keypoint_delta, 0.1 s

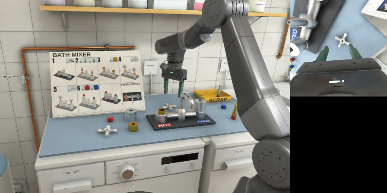R 145 376 1043, 0 100 0, -80 0 60, 67. Base. Camera 471, 1 36 93, 100 -3 0

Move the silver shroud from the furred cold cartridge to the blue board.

R524465478485500479515500521 B500500500
